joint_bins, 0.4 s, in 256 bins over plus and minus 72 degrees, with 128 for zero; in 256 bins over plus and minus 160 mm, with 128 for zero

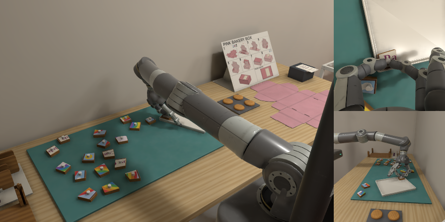R joints -10 80 -56 34 4 95 124, 805 -155 43, -8 -37 -93, -97 -20 16, 5, tips 0 -18 158, 30 106 172, 0 10 160, -30 96 176. Torso joints 769. Base. Camera -216 596 806, 70 -51 -51, -59 -81 0

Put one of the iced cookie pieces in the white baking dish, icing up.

128 128 128 128 128 128 128 0 128 128 128 128 128 128 128 128 128 128 128 128 128 128 128 128
